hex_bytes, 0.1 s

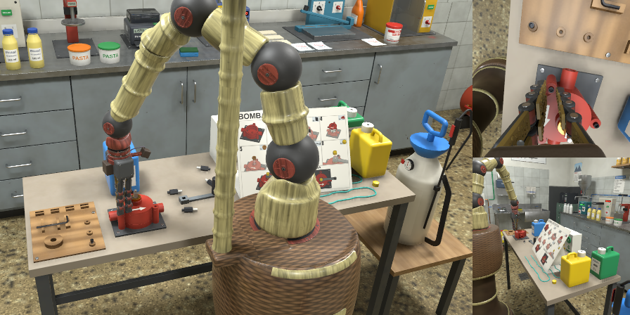R -291 929 1293, 0 100 0, -56 0 83, 15. Base. Camera 1012, 3 50 87, 100 -6 0

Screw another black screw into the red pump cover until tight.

7FF8137FE8047FF52EE1E800800800
